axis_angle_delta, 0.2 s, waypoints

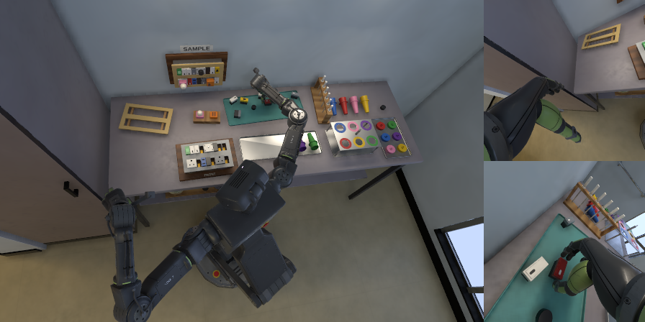R 469 -587 44, 1 0 -100, -46 -89 0, 55, tips 15 12 124, 24 81 126, 6 82 125, -10 40 66, -21 39 59. L 302 356 306, 0 0 -100, -100 0 0, 96, tips 15 12 123, 21 -106 124, 4 -106 125, -13 -107 122, -28 -104 102. Base. Camera -131 301 1377, 26 -35 -90, -63 -77 11

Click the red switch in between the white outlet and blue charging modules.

right position: 0.0 0.0 0.0; gripper: 2.7; thumb: 0.0 1.2 0.0; index: 0.0 -1.2 0.0; middle: 0.0 -1.2 0.0; ring: 0.0 0.0 0.1; little: 0.1 0.0 0.0
left position: 0.0 0.0 0.0
base: 0.0 0.0 0.0
